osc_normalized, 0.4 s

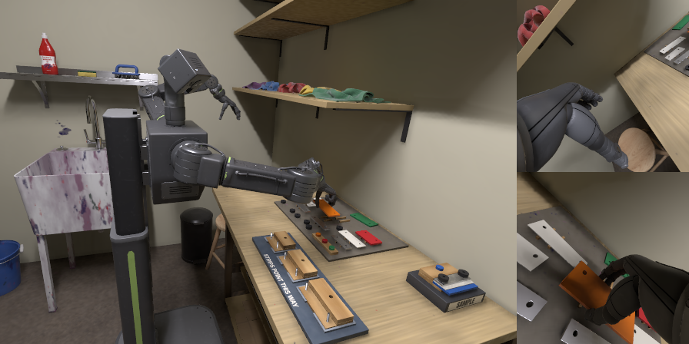R 650 -66 73, 2 0 -100, 100 -8 2, 46, tips 13 9 105, 20 67 105, 5 67 106, -8 34 49, -18 33 44. L 379 450 372, 0 0 -100, -100 0 0, 81, tips 13 10 103, 18 -89 104, 3 -90 105, -11 -90 102, -24 -88 86. Base. Camera -57 -939 559, 39 87 -31, 92 -39 6

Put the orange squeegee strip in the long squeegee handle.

[-0.356, -0.438, 0.085, 0.000, 0.000, 0.000, 0.22, 0.000, 0.000, 0.000, 0.000, 0.000, 0.000, 0.000, 0.000, 0.000, 0.000, 0.000, 0.000, -0.002, 0.006, -0.007, -0.001, -0.002, 0.001, 0.000, 0.000, 0.000, -1.00, 0.000, 0.000, 0.000, 0.000, 0.000, 0.000, 0.000, 0.000, 0.000, 0.000, 0.000, 0.000, 0.000, 0.000, 0.000, 0.000, 0.000, 0.000]
